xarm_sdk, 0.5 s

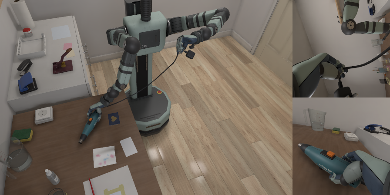R 462 -462 25, 51 -30 -81, -51 -86 0, 38, tips 16 13 104, 18 66 105, 3 61 105, -10 60 102. L 499 24 416, 70 -62 -36, 37 75 -55, 0, tips 12 -46 100, 18 -38 104, 4 -31 99, -10 -38 103. Camera 1254 -400 1025, -64 21 -74, 32 95 0
right.set_servo_cartesian([461.8, -462.0, 24.6, 180.0, -36.3, -30.8])
right.set_gripper_position(398)
right.move_thumb(16.0, 13.0, 104.3)
right.move_index(18.2, 65.8, 105.1)
right.move_middle(2.7, 60.9, 104.8)
right.move_ring(-9.9, 60.1, 101.5)
left.set_servo_cartesian([498.7, 24.1, 415.9, -123.2, 48.8, -157.6])
left.set_gripper_position(0)
left.move_thumb(11.6, -45.6, 99.6)
left.move_index(17.8, -37.7, 103.5)
left.move_middle(4.4, -31.3, 99.1)
left.move_ring(-10.5, -38.2, 102.6)

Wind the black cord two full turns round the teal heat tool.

right.set_servo_cartesian([462.0, -462.7, 59.2, 179.9, -36.4, -30.8])
right.set_gripper_position(243)
right.move_thumb(21.5, 69.1, 68.3)
right.move_index(16.5, 28.3, 89.2)
right.move_middle(3.7, 41.5, 97.8)
right.move_ring(-9.5, 50.7, 99.1)
left.set_servo_cartesian([498.1, 45.3, 425.0, -123.4, 48.9, -157.7])
left.move_thumb(23.6, -83.0, 60.0)
left.move_index(13.0, -7.5, 80.1)
left.move_middle(5.1, -25.1, 94.9)
left.move_ring(-10.5, -38.0, 102.5)
